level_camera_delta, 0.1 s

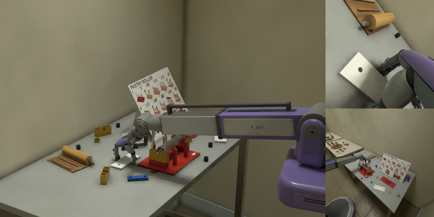R -150 926 2011, 9 98 15, -87 0 50, 68, tips 14 6 122, 23 89 123, 6 89 123, -8 32 79, -18 32 71. Base. Camera 1800, 0 32 95, 100 -1 0

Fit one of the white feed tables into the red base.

R500501500500500500491t500505500i500495500m500495500r500499499l500500500 B500500500
